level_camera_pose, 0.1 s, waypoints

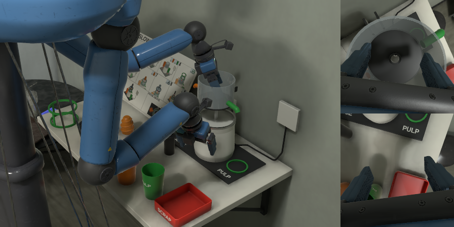R 89 924 1318, 19 91 38, 89 0 -45, 94. L 169 831 1538, 39 92 -1, -3 0 -100, 91. Base. Camera 1108, 0 52 85, 100 0 0
R522731580519591538589500455094 L542708635539592499497500400091 B500500500

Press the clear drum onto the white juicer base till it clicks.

L544713634540592499497500400094
